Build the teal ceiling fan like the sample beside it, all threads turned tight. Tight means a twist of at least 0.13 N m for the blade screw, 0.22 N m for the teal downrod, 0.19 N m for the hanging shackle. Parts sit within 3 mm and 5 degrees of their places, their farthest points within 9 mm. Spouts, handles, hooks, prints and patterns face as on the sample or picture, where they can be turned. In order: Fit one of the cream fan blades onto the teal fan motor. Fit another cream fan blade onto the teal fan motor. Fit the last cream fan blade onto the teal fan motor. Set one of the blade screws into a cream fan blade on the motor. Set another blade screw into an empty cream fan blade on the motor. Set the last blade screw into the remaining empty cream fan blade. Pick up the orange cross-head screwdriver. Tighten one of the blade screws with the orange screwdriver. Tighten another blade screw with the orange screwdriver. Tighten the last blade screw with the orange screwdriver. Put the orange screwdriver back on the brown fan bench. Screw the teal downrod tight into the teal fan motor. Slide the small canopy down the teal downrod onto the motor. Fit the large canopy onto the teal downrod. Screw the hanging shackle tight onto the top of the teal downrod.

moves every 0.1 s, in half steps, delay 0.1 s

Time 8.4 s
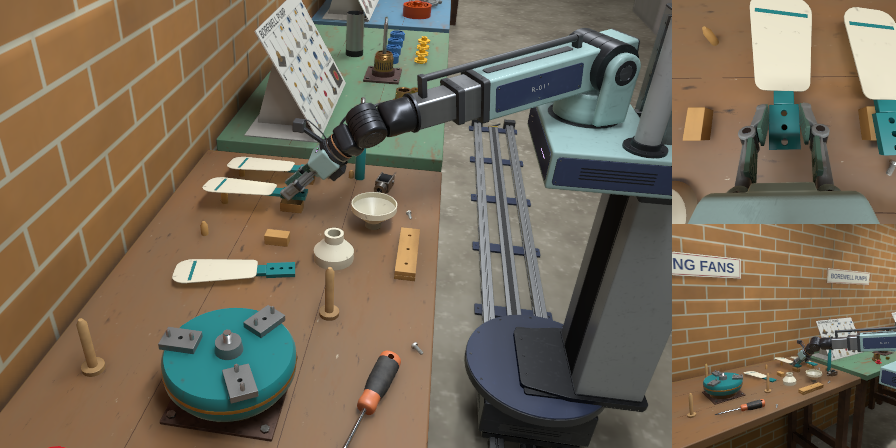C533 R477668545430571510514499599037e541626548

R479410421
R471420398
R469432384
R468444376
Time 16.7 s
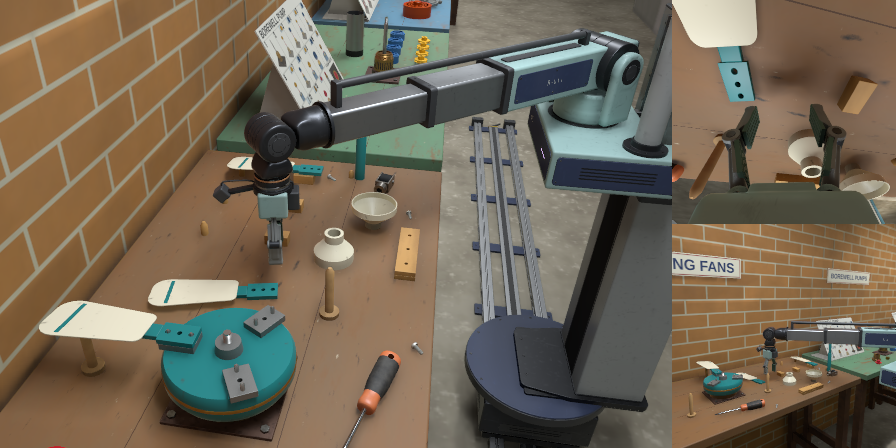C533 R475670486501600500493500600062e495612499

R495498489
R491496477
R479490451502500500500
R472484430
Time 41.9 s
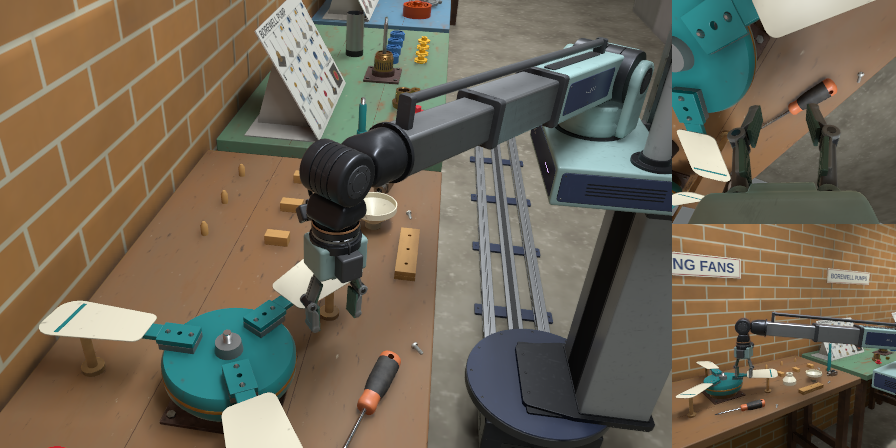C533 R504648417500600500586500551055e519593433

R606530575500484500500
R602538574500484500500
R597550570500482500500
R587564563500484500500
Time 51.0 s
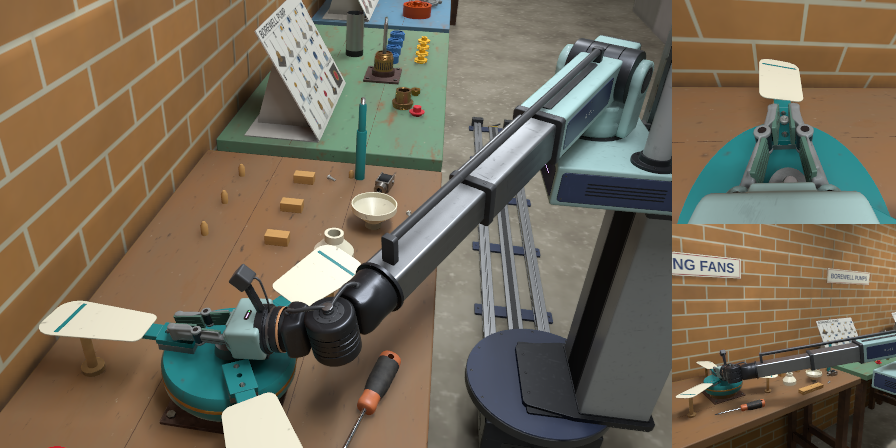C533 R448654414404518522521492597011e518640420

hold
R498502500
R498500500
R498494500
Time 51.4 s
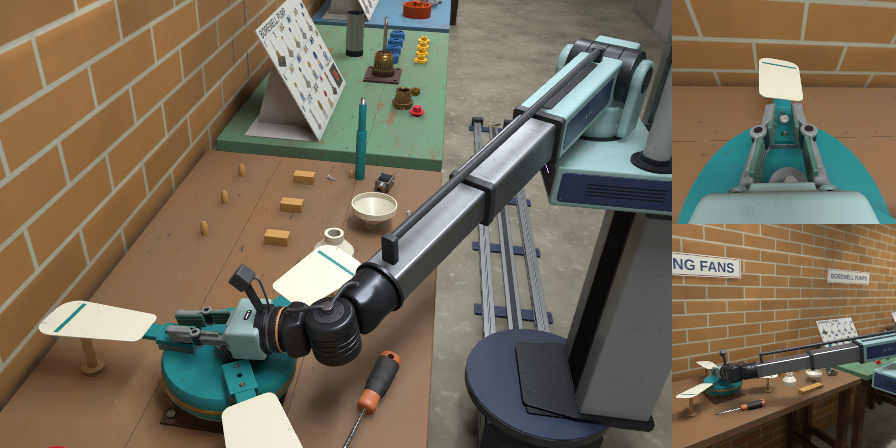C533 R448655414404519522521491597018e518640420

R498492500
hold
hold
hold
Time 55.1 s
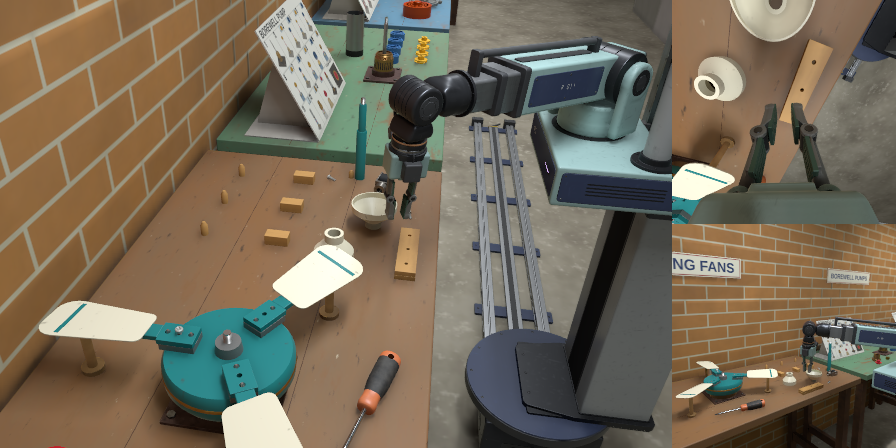C533 R534656501496600504598503518018e556601510

R520506518
R509504509
hold
hold
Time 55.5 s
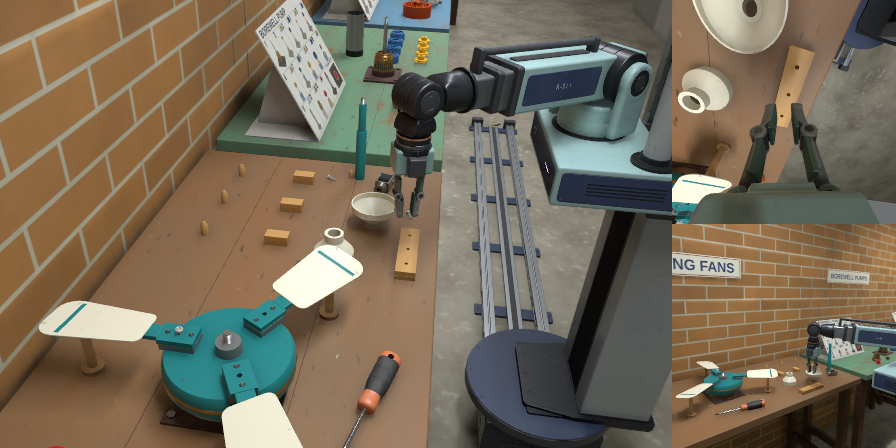C533 R537657504500600500599500514018e559602518

hold
B500496500
B500485500
B500470500
B499456500
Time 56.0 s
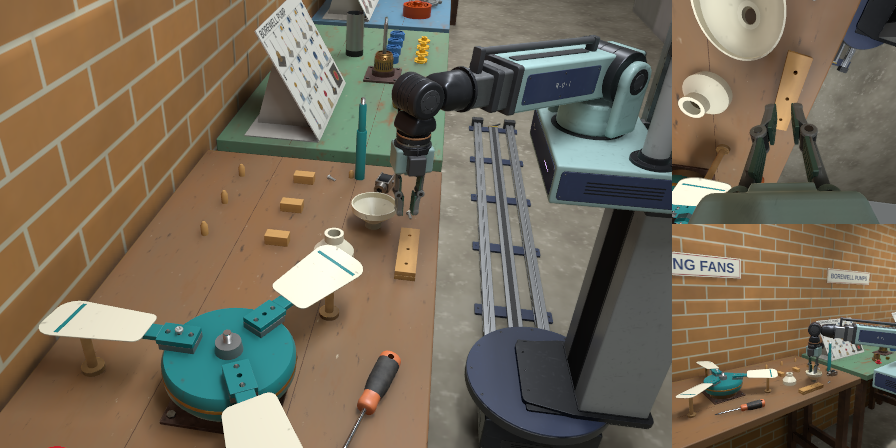C533 R538657508500600500599500514018e559602520

B499446501
B499443501
B498445500
B499452500
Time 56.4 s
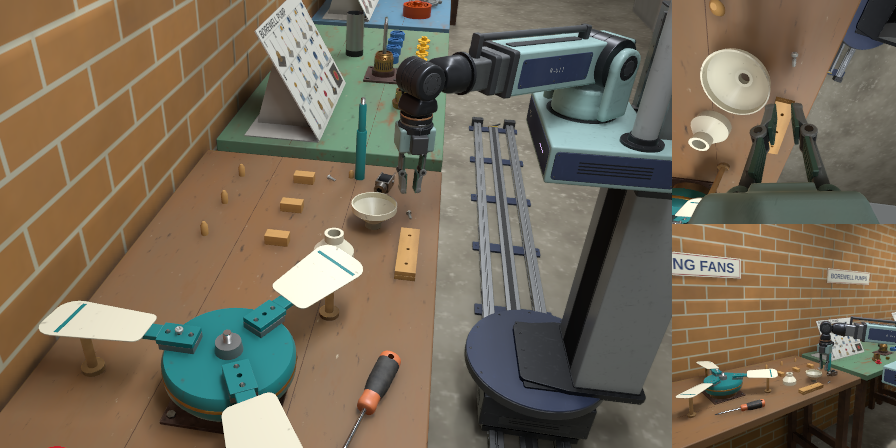C533 R542657531500600500599500514018e562602541

B500464500
B500479500
hold
hold
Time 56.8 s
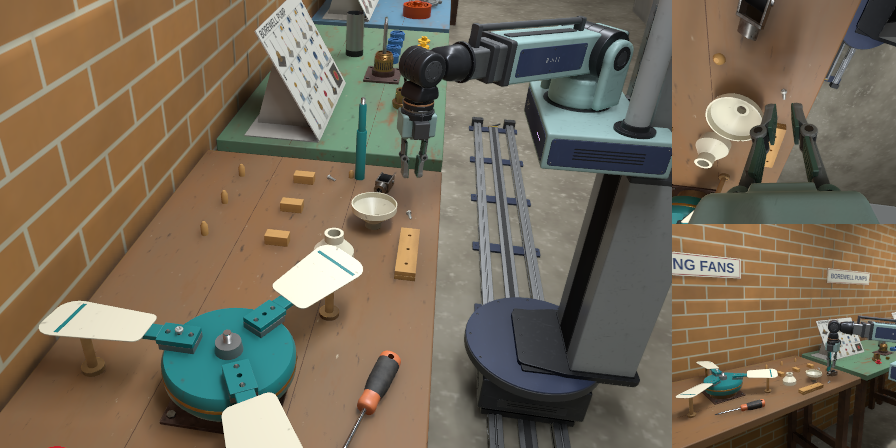C533 R544657545500600500599500514018e565602558

hold
hold
hold
hold
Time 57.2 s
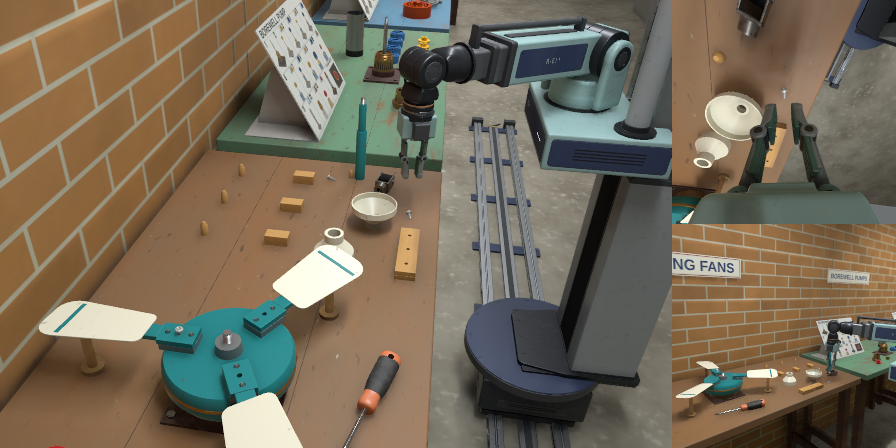C533 R544657544500600500599500514018e565602557

R500492500
R500482500
R500462500
R500444500
R500432500
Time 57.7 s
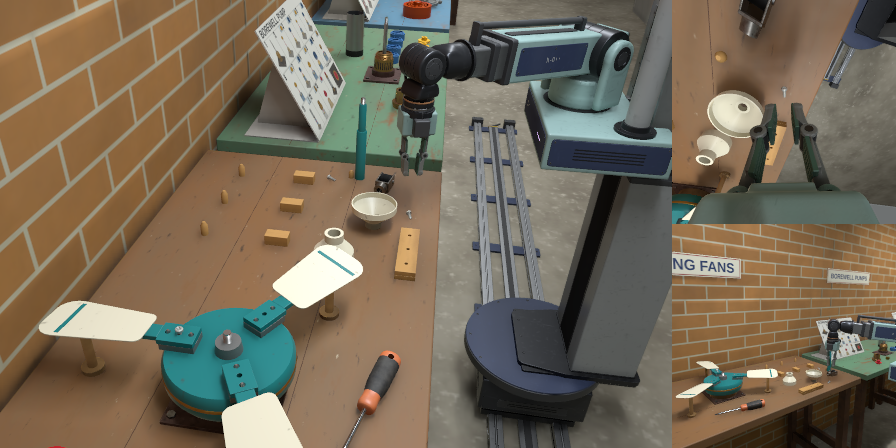C533 R544654544500600500599500514018e565600557

R500432500
R500444500
R500462500
R500478498
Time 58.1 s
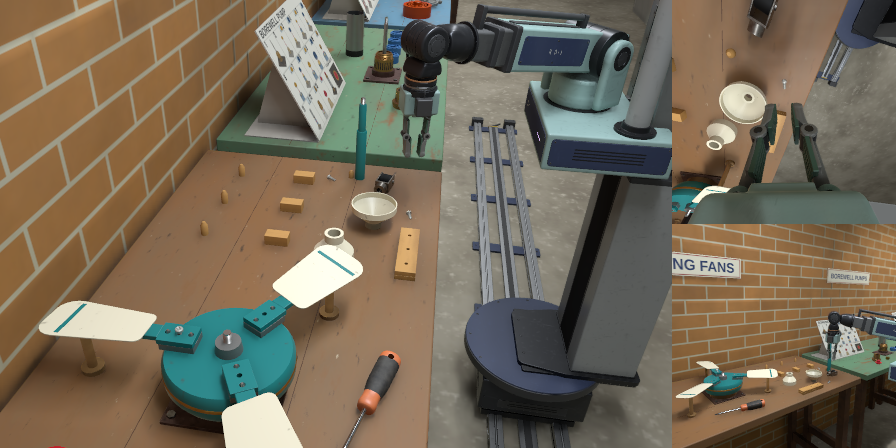C533 R544643544500600500599500514018e565591557

hold
R500498500
hold
hold
R500510500500500500512
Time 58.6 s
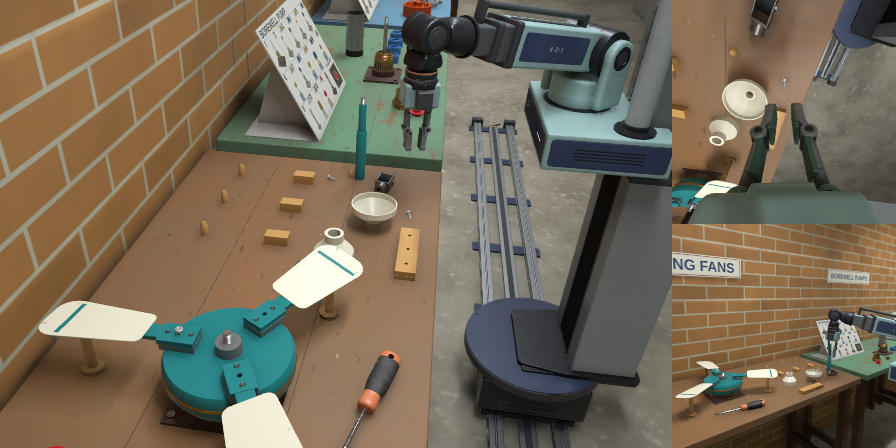C533 R544641544500600500599500514018e565588557

R500518500
R500526500
R500530500500498500500
R500544500500496500500
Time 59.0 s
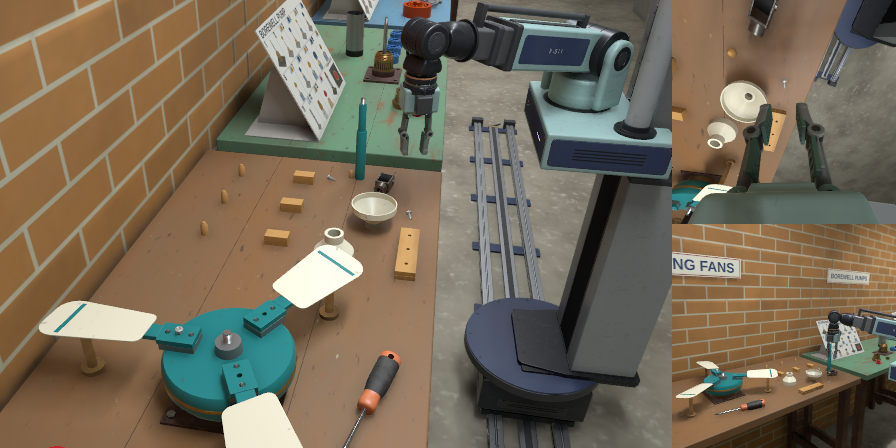C533 R544644544500600500599500514030e565590557

R500558500
R500580500500496500500
R500594500
R500596500500496500500
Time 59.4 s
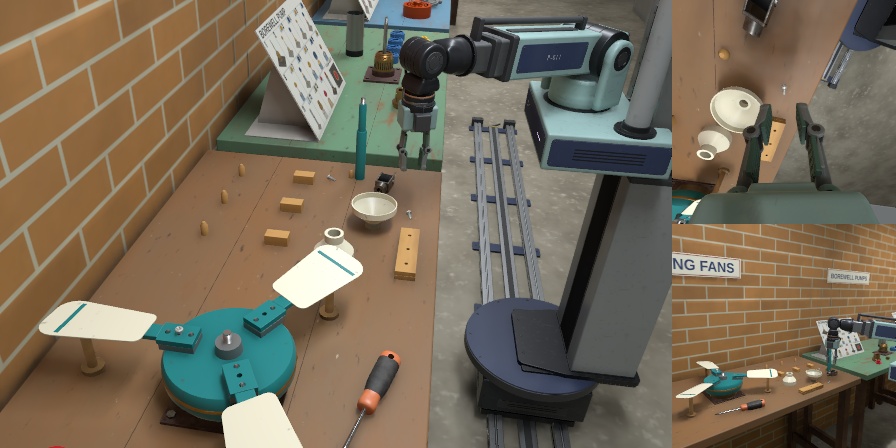C533 R544654544500600500599500516030e565598557

R502586500
R502566500
R500544500
R500524500
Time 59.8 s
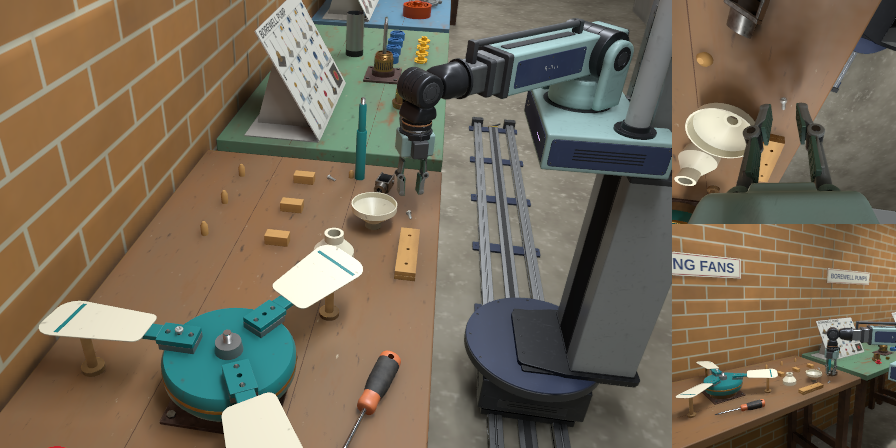C533 R544669544500600500598500518030e565610557

hold
hold
hold
R500508500
R498520500
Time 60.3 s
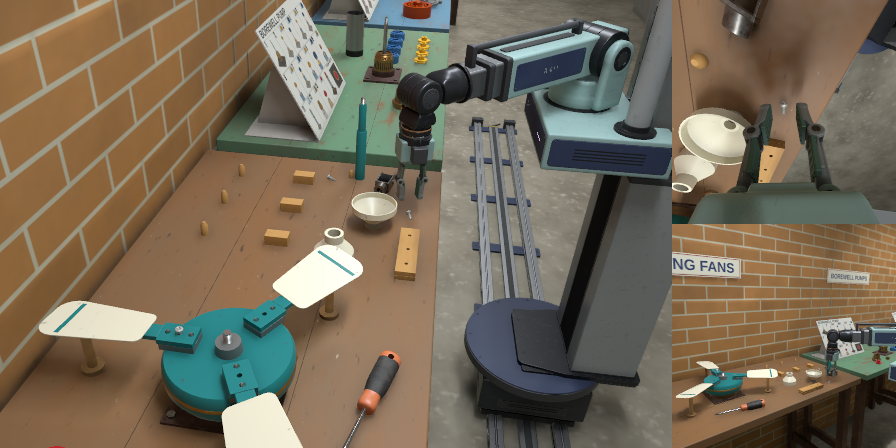C533 R544671544500600500598500518030e565613557

R498538500
R498548500500502500500
R500546500
R500536500
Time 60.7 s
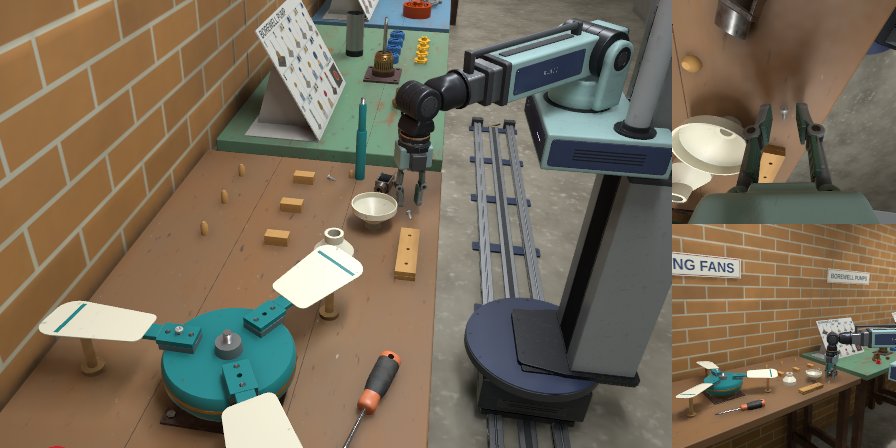C533 R543676544500600500598500517030e565617557

R500522500
hold
hold
hold
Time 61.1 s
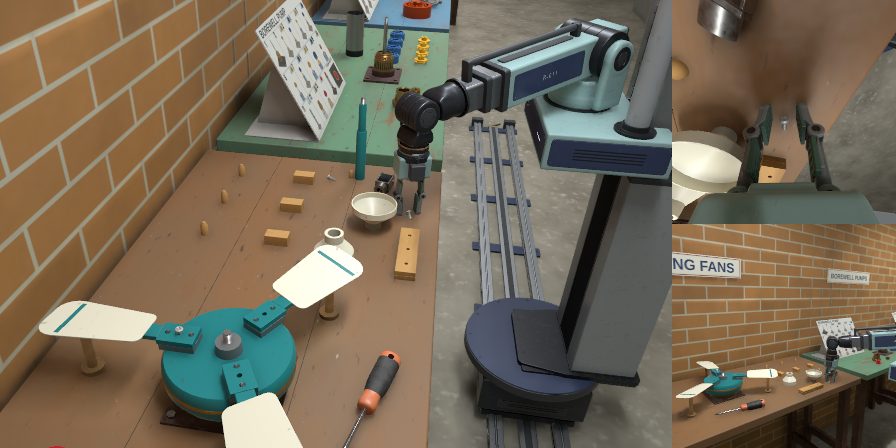C533 R543681544500600500599500517030e565621557

R500500500500500500470
hold
hold
hold
hold
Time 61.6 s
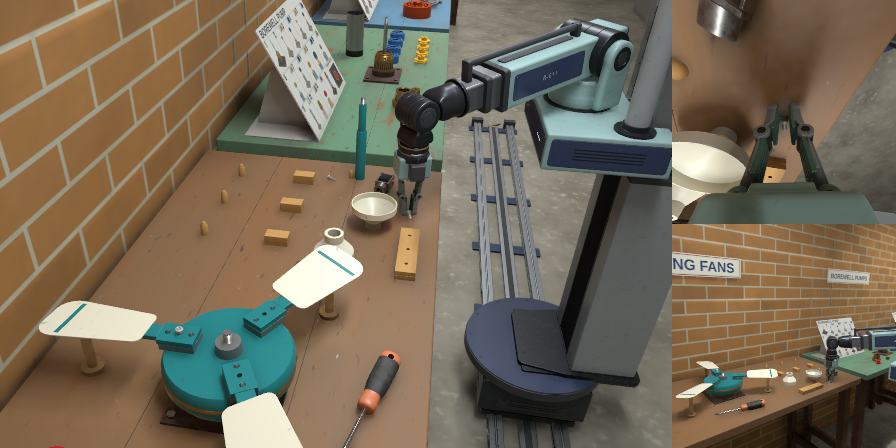C533 R543681544500600500599500517011e565621557

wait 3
R500488500
R500476500
R498454500502496502500
R498438498505492507500
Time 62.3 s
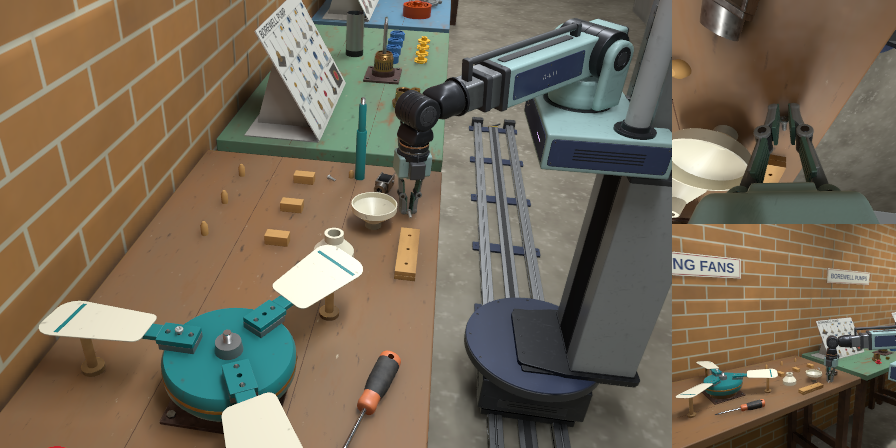C533 R543679544500600500599500517011e565620557

R495428495511484513500
R491424493514478520500
R484422486517474524500
R478424479519472528500
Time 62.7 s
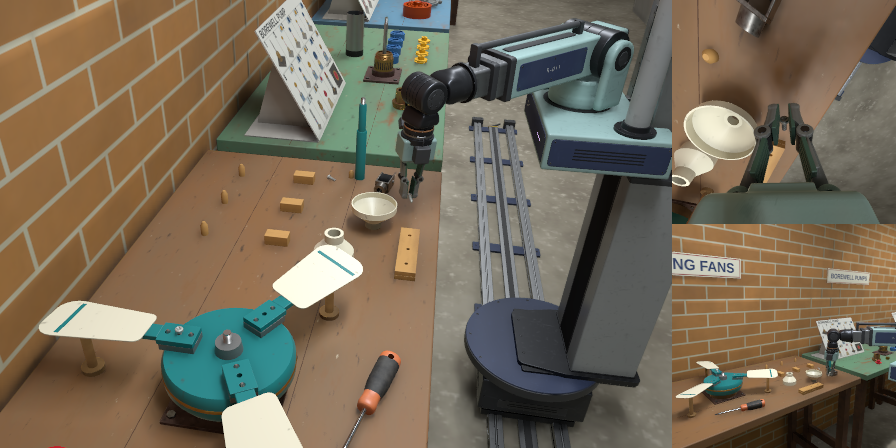C533 R543668543493600504597505525011e567611555

R473430471521470529500
R466436464521468531500
R459446455521468529500
R454454450521468529500
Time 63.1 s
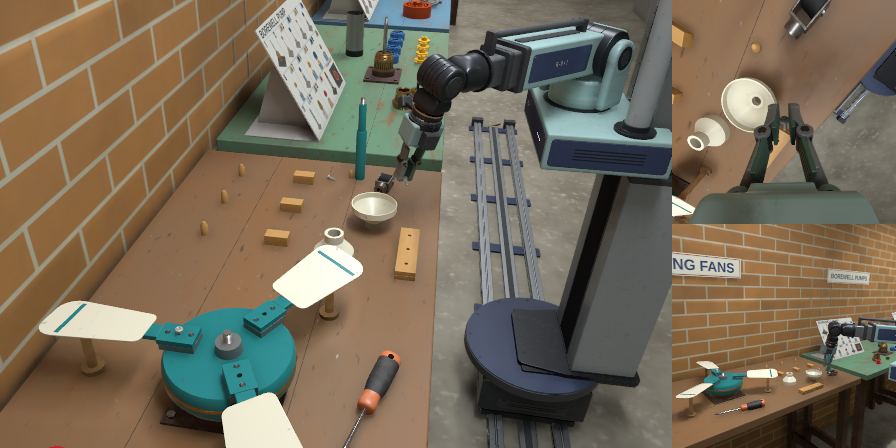C533 R538655539475596513589517542011e572602547

R450464444519470530500
R449472442519470530500
R447480439519468530500
R447486437521468529500
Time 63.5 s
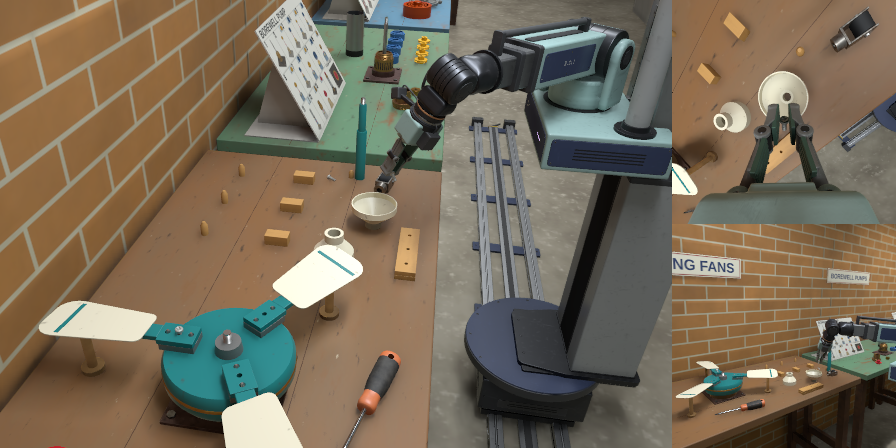C533 R530648530457588518576525560011e573600537

R447490437521468529500
R447494437521468531500
R445496437519468530500
R445498437519468530500
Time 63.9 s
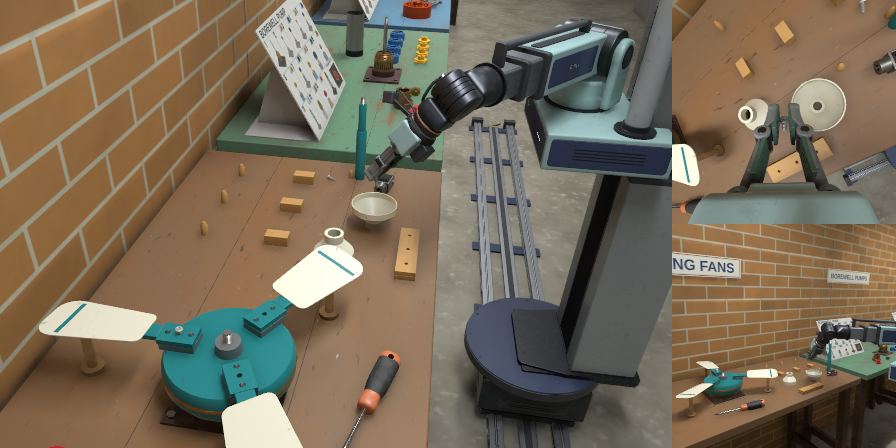C533 R521646519439577518558528576011e573604527

R445498435519470528500
R447498435519470528500
R447498435519468528500
R447498435521468531500
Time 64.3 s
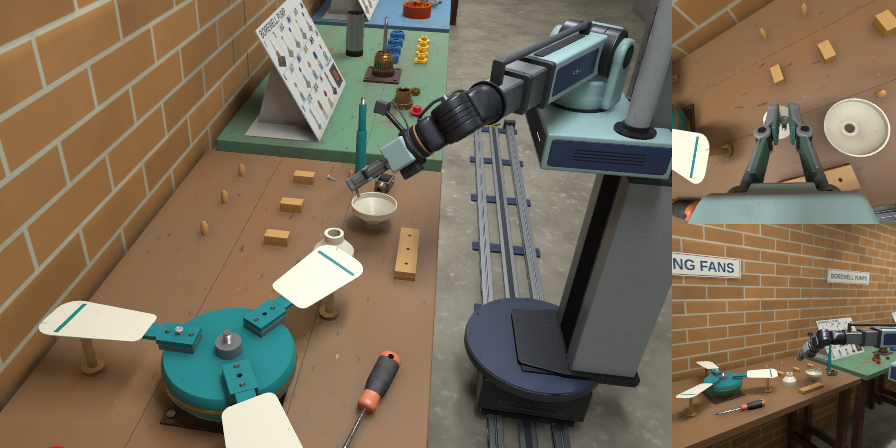C533 R511646508424563514539527588011e571610519

R447496435521468531500
R447494435521468531500
R447492435519468528500
R447490435519468528500
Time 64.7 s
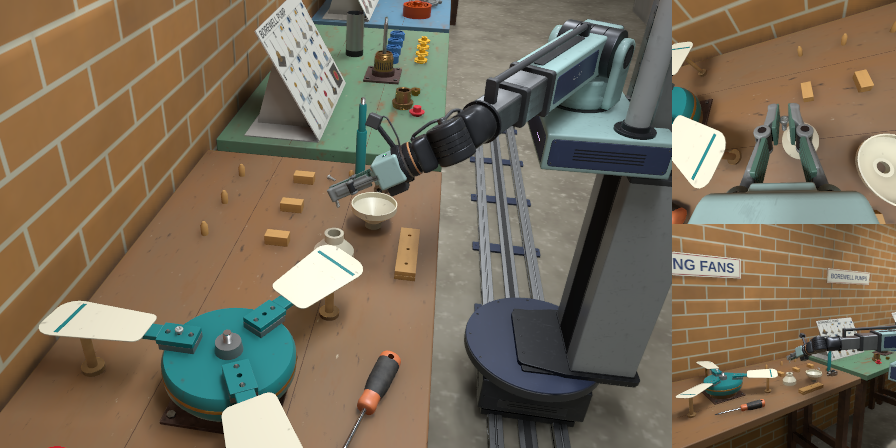C533 R502645497412548505517521596011e568617513

R449488436519468528500
R449484436519470528500
R451482438519470528500
R453480442517472526500
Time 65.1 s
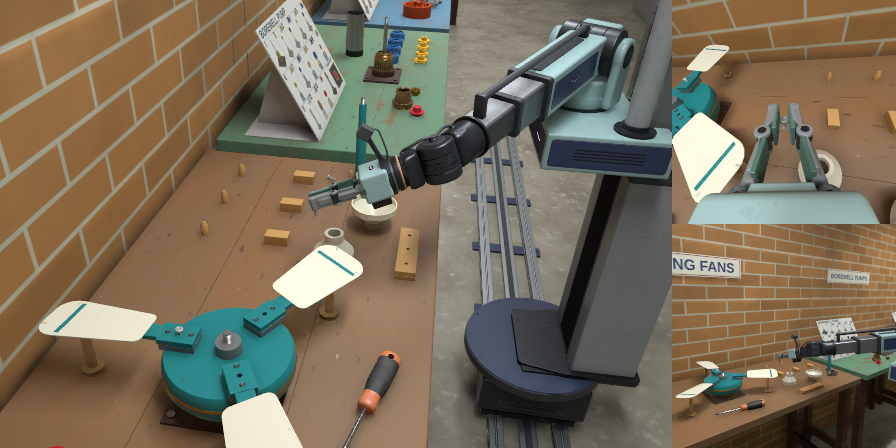C533 R493643486406532493496511599011e563622509

R461480453514478522500
R472484466510484515500
R484490480
hold
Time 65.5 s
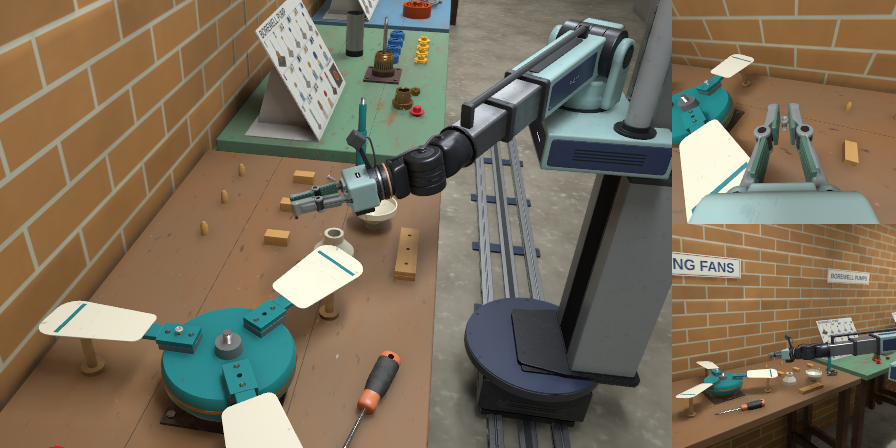C533 R486640477404521482481500598011e557625506

hold
hold
B500502500
B500508500
